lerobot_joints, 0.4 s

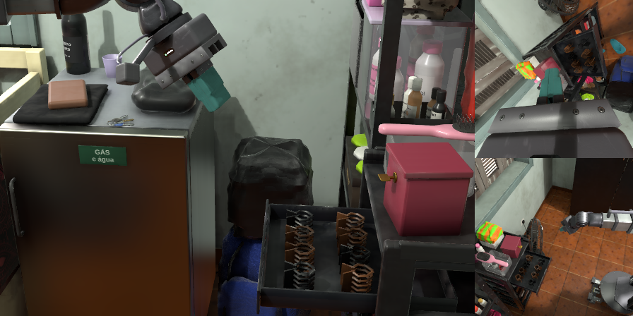R joints -16 62 42 -19 -58 -47, 640 122 1112, 58 -12 -80, -74 33 -59, 0. Torso joints 789. Camera 745 -688 1408, -8 90 -43, 100 10 1
{"j1.pos": -16.5, "j2.pos": 61.5, "j3.pos": 42.3, "j4.pos": -18.9, "j5.pos": -58.2, "j6.pos": -46.6, "grip.pos": 0, "t1.pos": 789.0}

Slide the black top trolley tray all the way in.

{"j1.pos": -25.9, "j2.pos": 73.9, "j3.pos": 55.4, "j4.pos": -23.8, "j5.pos": -53.0, "j6.pos": -50.8, "grip.pos": 0, "t1.pos": 789.0}
